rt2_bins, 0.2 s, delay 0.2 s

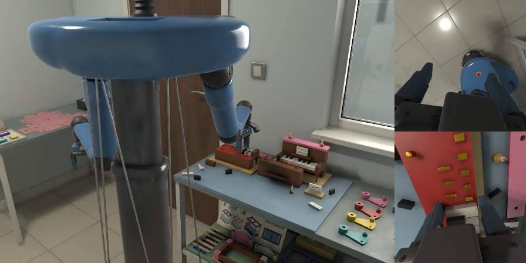R 598 -299 827, 0 0 -100, 87 -49 0, 62. L 310 440 809, 0 0 -100, 30 -95 0, 94. Base. Camera -1043 -350 1563, 92 16 -37, 17 -99 -1

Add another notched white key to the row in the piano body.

0 120 140 135 128 128 116 86 128 128 128 128 128 128 0 128 128 128
